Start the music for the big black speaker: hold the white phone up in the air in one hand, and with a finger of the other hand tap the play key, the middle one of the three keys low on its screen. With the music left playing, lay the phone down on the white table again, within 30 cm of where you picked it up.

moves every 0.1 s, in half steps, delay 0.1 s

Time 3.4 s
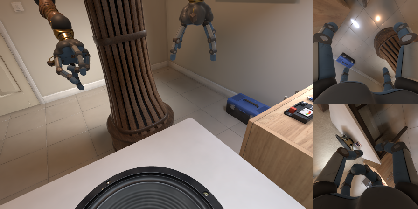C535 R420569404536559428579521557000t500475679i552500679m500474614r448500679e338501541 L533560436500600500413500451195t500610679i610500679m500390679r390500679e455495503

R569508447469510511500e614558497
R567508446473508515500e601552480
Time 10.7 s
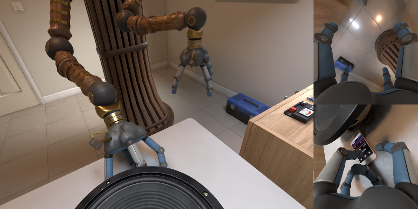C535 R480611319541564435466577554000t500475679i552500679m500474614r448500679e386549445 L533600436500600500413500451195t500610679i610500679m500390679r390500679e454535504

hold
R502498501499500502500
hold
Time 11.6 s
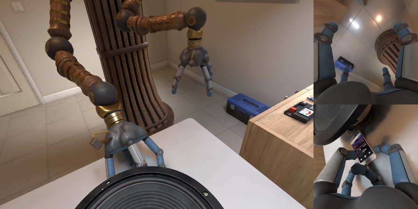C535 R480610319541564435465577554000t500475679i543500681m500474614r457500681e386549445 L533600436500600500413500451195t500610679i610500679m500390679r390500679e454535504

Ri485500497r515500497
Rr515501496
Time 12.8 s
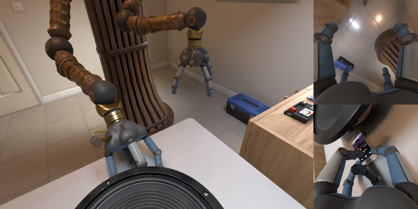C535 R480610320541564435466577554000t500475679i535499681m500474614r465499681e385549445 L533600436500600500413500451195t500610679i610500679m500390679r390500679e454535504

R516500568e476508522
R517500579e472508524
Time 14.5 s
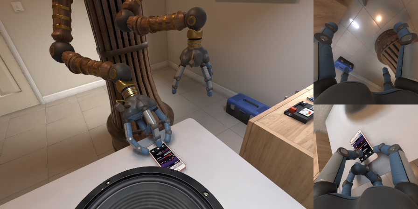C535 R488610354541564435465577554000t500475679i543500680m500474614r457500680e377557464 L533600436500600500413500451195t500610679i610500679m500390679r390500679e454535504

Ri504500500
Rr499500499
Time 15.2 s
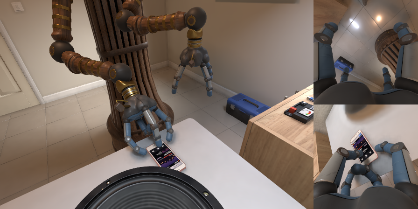C535 R488610354541564435465577554000t500475679i550500679m500474614r451500679e377557464 L533600436500600500413500451195t500610679i610500679m500390679r390500679e454535504

R500474500506500505500
R502466494517500511500
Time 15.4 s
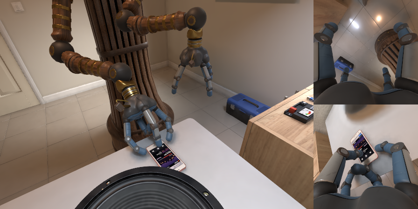C535 R488609354541565436465576555000t500475679i550500679m500474614r451500679e377556463 L533600436500600500413500451195t500610679i610500679m500390679r390500679e454535504

R506464492525500517500
R510468490534500521500
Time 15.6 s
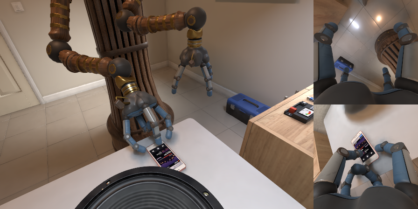C535 R487606353538570439463572559000t500475679i550500679m500474614r451500679e376554457 L533600436500600500413500451195t500610679i610500679m500390679r390500679e454535504

R511478489539500525500
R513480487542498527500
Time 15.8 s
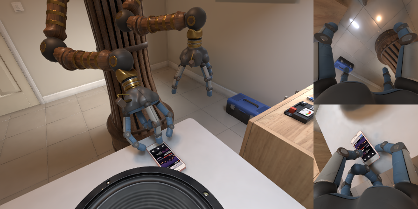C535 R488603352532579448458561567000t500475679i550500679m500474614r451500679e378548446 L533600436500600500413500451195t500610679i610500679m500390679r390500679e454535504

R512482484544498529500
R512482484545500530500
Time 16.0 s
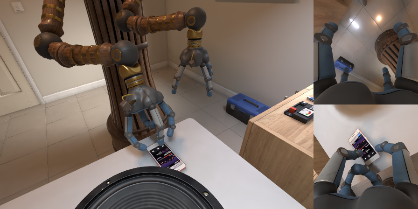C535 R489602351524589462452545575000t500475679i550500679m500474614r451500679e384540433 L533600436500600500413500451195t500610679i610500679m500390679r390500679e454535504

R511482486544500529500
R511482489537500524500
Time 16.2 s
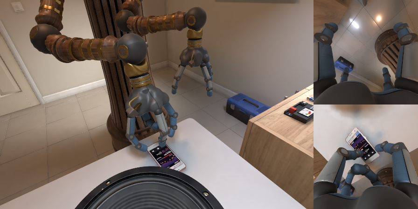C535 R490601349514597478448526581000t500475679i550500679m500474614r451500679e393530422 L533600436500600500413500451195t500610679i610500679m500390679r390500679e454535504

R506488492527500518500
R502492497516500512500
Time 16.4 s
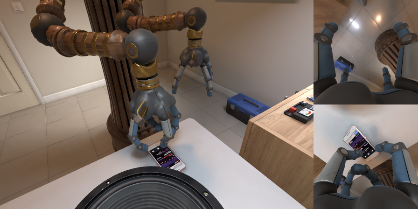C535 R491599348505600493446509584000t500475679i550500679m500474614r451500679e403522415 L533600436500600500413500451195t500610679i610500679m500390679r390500679e454535504

R500494500
hold
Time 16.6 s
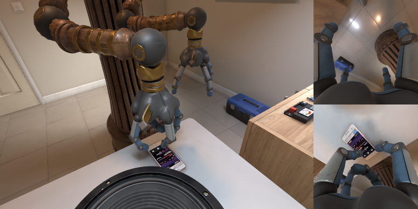C535 R491599348500600500446500584000t500475679i550500679m500474614r451500679e409518412 L533600436500600500413500451195t500610679i610500679m500390679r390500679e454535504

hold
hold
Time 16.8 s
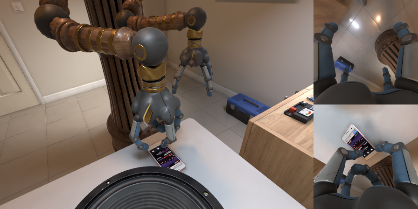C535 R491598348500600500446500584000t500475679i550500679m500474614r451500679e409518412 L533600436500600500413500451195t500610679i610500679m500390679r390500679e454535504

hold
hold
R500500503
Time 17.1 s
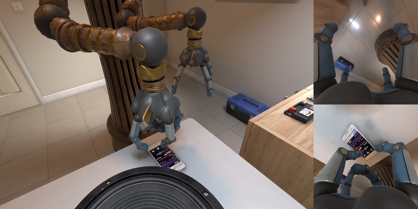C535 R491598348500600500446500584000t500475679i550500679m500474614r451500679e409518412 L533600436500600500413500451195t500610679i610500679m500390679r390500679e454535504

hold
hold
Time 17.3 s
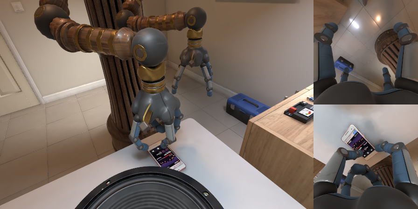C535 R491599348500600500446500584000t500475679i550500679m500474614r451500679e409518412 L533600436500600500413500451195t500610679i610500679m500390679r390500679e454535504

hold
Rt500498501i503500501m500501504r497500500
Rt500481506i521500504m500515532r482500503
Rt500453507i555500501m500562565r448500502
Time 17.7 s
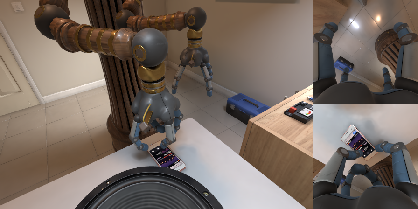C535 R491599348500600500446500584000t500475679i550500679m500474614r450500679e409518412 L533600436500600500413500451195t500610679i610500679m500390679r390500679e454535504

Rt500434502i571500490m500613561r418500485
Rt500443495i562500481m500613531r428500476
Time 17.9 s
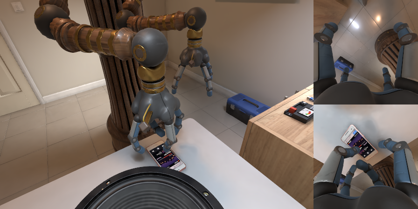C535 R491599348500600500446500584019t500452686i574500684m500491650r429500684e409518412 L533600436500600500413500451195t500610679i610500679m500390679r390500679e454535504

Rt500461492m500578501
Rt500481494i517500490m500537492r482500487
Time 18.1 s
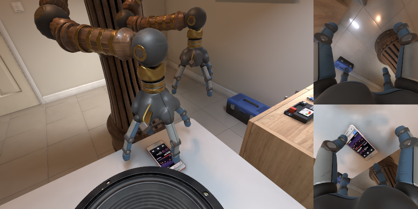C535 R491599348500600500446500584146t500408684i622500674m500573686r372500671e409518412 L533600436500600500413500451195t500610679i610500679m500390679r390500679e454535504

Ri513500491
Ri510500492
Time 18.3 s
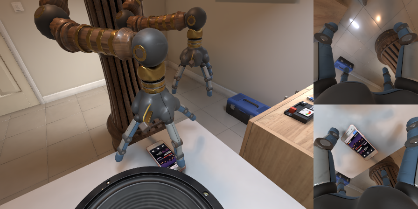C535 R491599348500600500446500584194t500391679i636500665m500604681r357500660e409518412 L533600436500600500413500451195t500610679i610500679m500390679r390500679e454535504

R500498503t500509501m500498500
R502500501t500520500m500491500
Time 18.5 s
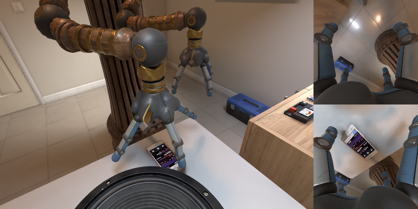C535 R491599348500600500446500584195t500389679i643500660m500609679r354500658e409518412 L533600436500600500413500451195t500610679i610500679m500390679r390500679e454535504

R501504498t500514500m500488500
R504506495t500507499m500489499
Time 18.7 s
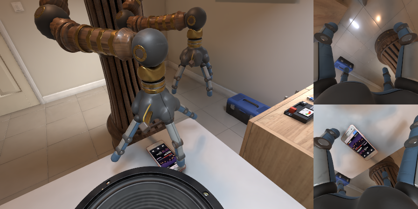C535 R491599348500600500446500584185t500400680i644500659m500605679r354500658e409518412 L533600436500600500413500451195t500610679i610500679m500390679r390500679e454535504

R506510492t500502500m500489500
R507514490500502500500t500503500m500495500
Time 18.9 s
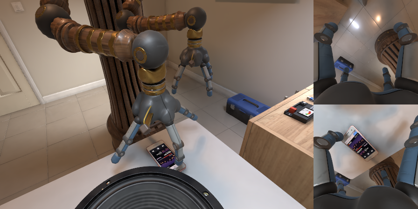C535 R492600347500600500446500584171t500406679i645500659m500596679r354500658e410518412 L533600436500600500413500451195t500610679i610500679m500390679r390500679e454535504

R509516489t500505500m500495500
R509516489t500498500m500498500
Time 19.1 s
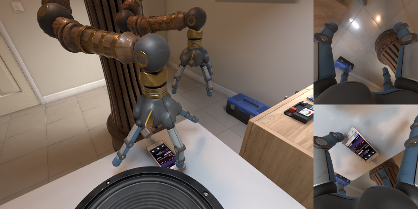C535 R492602346500600500446500584163t500408679i645500659m500591679r354500658e413517412 L533600436500600500413500451195t500610679i610500679m500390679r390500679e454535504

R507514490t500507501i499500501m500481501r502500502
R506516492t500500499i501500499m500497500r500500499
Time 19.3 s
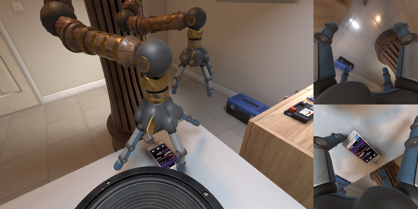C535 R493604344500600501447499585160t500410679i645500659m500590679r354500658e415516412 L533600436500600500413500451195t500610679i610500679m500390679r390500679e454535504

R505518494t500503499
R504520498
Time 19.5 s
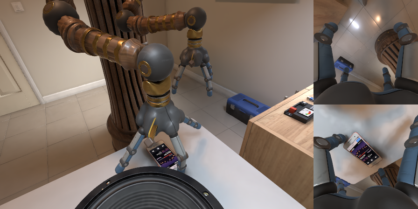C535 R494606343500600500447499585147t500413679i644500659m500580680r355500658e418516412 L533600436500600500413500451195t500610679i610500679m500390679r390500679e454535504

R502518501i502500498r495500496
R500512503r495500496
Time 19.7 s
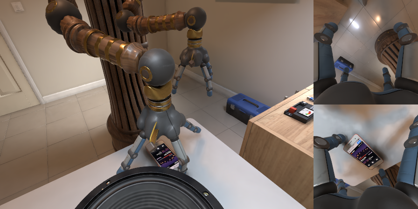C535 R494608342500600500447500585153t500413679i644500660m500585679r359500662e420515412 L533600436500600500413500451195t500610679i610500679m500390679r390500679e454535504

R500506503i503500497
hold
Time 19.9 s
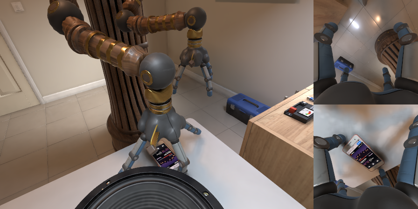C535 R494610342500600500447500585153t500413678i644500660m500586679r356500660e421516412 L533600436500600500413500451195t500610679i610500679m500390679r390500679e454535504

hold
Rt500501500i502500498m500499500
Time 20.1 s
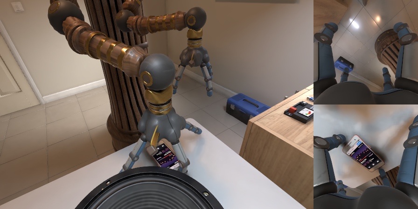C535 R494611342500600500447500585153t500413678i643500660m500586679r354500657e421516412 L533600436500600500413500451195t500610679i610500679m500390679r390500679e454535504

Rt500507500m500494500
Rt500512500m500488500
Rt500511500m500488500
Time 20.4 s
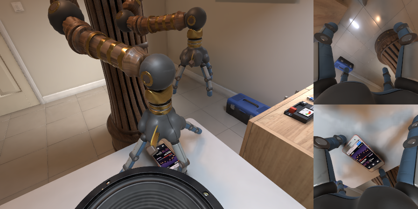C535 R494611342500600500447500585146t500418679i643500661m500584679r354500657e421516412 L533600436500600500413500451195t500610679i610500679m500390679r390500679e454535504

Rm500487500
Rt500493500m500499500
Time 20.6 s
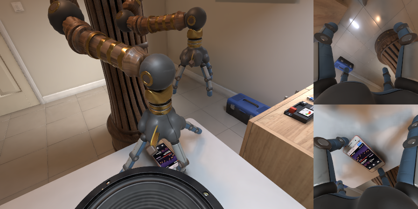C535 R494611342500600500447500585134t500424679i642500661m500577679r354500657e421516412 L533600436500600500413500451195t500610679i610500679m500390679r390500679e454535504

Rt500509500i501500499m500477498r503500502
Rt500527497i498500502m500458492r506500505
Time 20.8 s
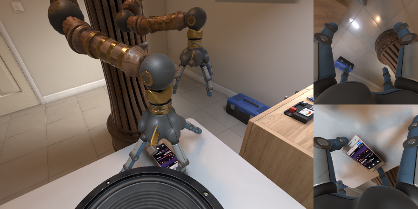C535 R494611342500600500447500585136t500421679i642500661m500576679r354500658e421516412 L533600436500600500413500451195t500610679i610500679m500390679r390500679e454535504

Rt500538493i494500505m500446484r508500506
Rt500534494i493500506m500452486r508500506
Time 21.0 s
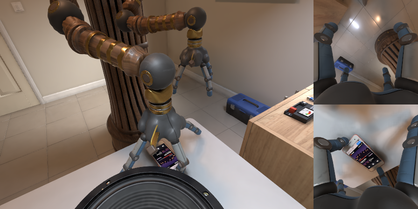C535 R494610342500600500447500585117t500428678i640500663m500565678r358500661e421516412 L533600436500600500413500451195t500610679i610500679m500390679r390500679e454535504

Rt500526495i492500506m499460488r508500506
Rt500527495m499459487r508500505
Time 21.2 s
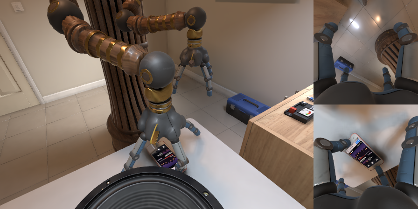C535 R494609342500600500447500585114t500430678i635500667m501563678r363500665e421515412 L533600436500600500413500451195t500610679i610500679m500390679r390500679e454535504

Rt500528494i495500503m499458486r508500505
Rt500529494i496500503m500457486r508500505
